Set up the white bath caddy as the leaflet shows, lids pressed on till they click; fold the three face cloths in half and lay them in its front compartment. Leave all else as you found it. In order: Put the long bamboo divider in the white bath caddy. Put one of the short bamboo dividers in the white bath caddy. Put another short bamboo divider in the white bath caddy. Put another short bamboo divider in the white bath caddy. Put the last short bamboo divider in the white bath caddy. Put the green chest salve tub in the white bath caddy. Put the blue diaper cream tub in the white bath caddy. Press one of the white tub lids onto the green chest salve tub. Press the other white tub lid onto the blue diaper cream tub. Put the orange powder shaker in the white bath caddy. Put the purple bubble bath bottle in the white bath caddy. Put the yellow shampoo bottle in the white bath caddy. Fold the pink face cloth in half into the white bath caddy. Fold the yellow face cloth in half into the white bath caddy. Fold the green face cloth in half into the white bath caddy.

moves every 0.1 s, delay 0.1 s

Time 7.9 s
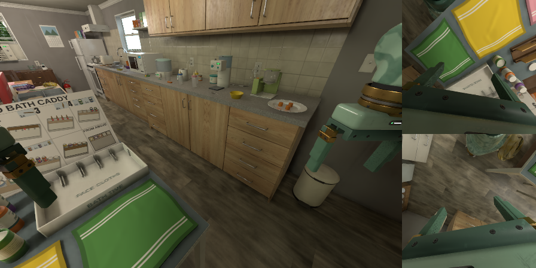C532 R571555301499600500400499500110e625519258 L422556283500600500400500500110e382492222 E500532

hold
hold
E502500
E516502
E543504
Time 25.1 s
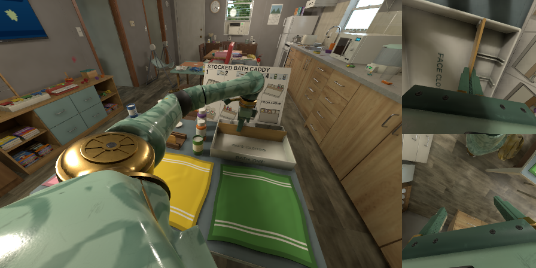C538 R599553198500600500453500588110e586517130 L543601383491600503525499597003e480553356 E562538

hold
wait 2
L500500499500500500519
hold
hold
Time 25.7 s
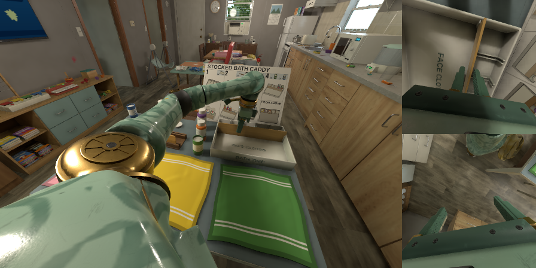C538 R599553198500600500453500588110e586517130 L543601383491600503525499597022e480553356 E562538

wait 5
L499499500
hold
hold
L499500499
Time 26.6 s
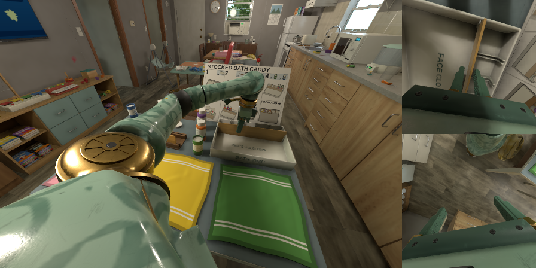C538 R599553198500600500453500588110e586517130 L543601383491600503525500597022e480553356 E562538

hold
L499498500
L500491500
L499482500500500500503
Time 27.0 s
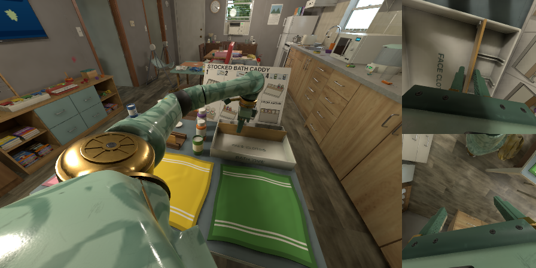C538 R599553198500600500453500588110e586517130 L543600383491600503525500597022e480553356 E562538

L497472499
L494466498
L489467495
L484473492499501500500
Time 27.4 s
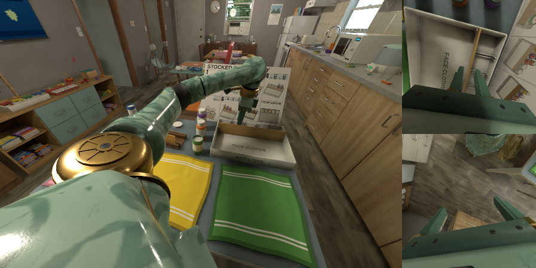C538 R599553198500600500453500588110e586517130 L540586382492600503525499597025e478546356 E562538

L476479491
L470484491499501500500
L465488490
L461490489499501499500
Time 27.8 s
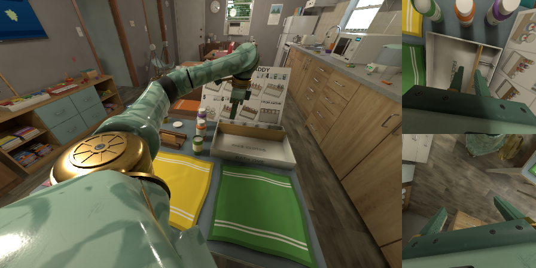C538 R599553198500600500453500588110e586517130 L528579378492600503526500597025e465543357 E562538

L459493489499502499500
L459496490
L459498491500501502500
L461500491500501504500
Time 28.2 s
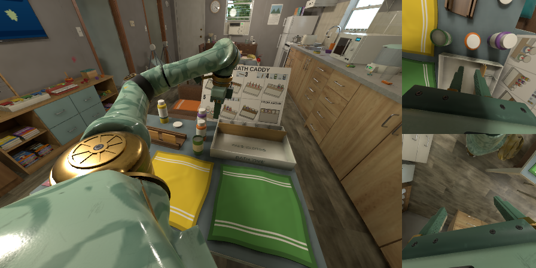C538 R599553198500600501453500588110e586517130 L513576374494600503528499596025e451542355 E562538

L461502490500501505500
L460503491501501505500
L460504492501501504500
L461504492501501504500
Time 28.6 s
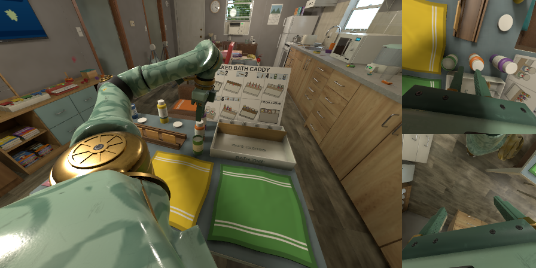C538 R599553198500600501453500588110e586517130 L493577370487599505530499595025e433541348 E562538

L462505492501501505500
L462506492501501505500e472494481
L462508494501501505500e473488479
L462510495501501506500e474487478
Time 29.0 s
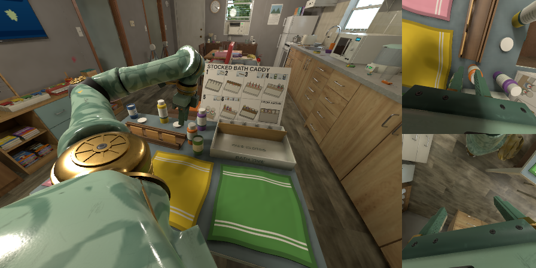C538 R599553198500600500453500588110e586517130 L477580367480598507531499595025e419538340 E562538

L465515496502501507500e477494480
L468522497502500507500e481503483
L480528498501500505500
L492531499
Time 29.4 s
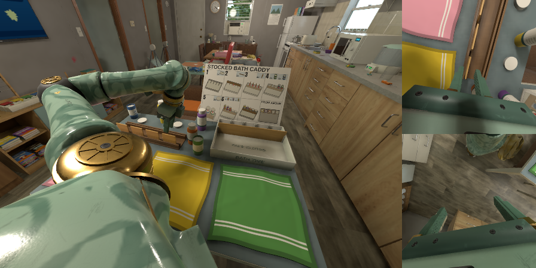C538 R599553198500600501453500588110e586517130 L464590365472595510532500595025e412539333 E562538

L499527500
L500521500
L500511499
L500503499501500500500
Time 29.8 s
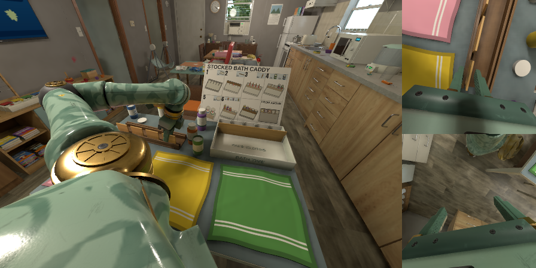C538 R599553198500600501453500588110e586517130 L463599365471595510532500595025e412540333 E562538

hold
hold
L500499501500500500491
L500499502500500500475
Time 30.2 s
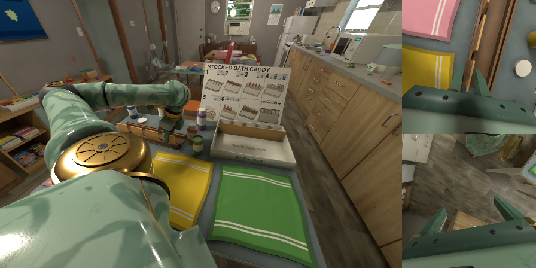C538 R599553198500600501453500588110e586517130 L463599365471595510532499595016e412541333 E562538

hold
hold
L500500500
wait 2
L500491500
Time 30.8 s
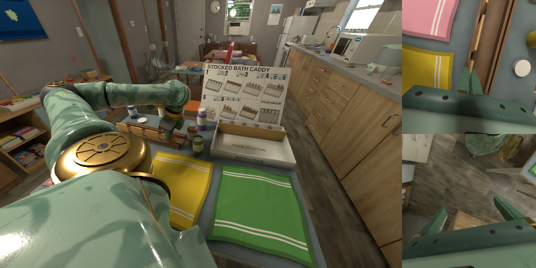C538 R599553198500600501453500588110e586517130 L463599366471595510532500595003e412540333 E562538

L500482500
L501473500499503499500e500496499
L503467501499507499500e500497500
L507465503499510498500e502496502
